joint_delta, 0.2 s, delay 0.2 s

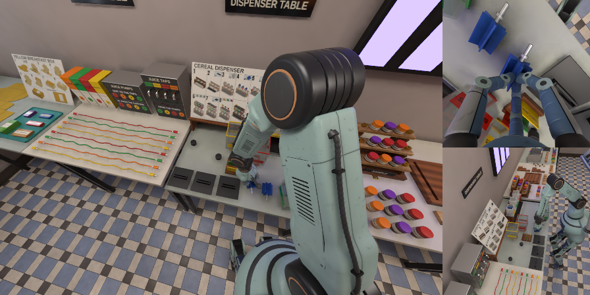R joints -17 32 128 -44 24 -27, 334 43 21, -2 -26 -96, 7 96 -27, 0, tips 0 -10 145, 5 2 145, -4 2 145. Torso joints 280. Base. Camera 45 205 720, 58 -4 -81, -7 -100 0

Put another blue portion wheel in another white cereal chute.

R551383497547596432542t500529479i466481464m534481463 B500500500
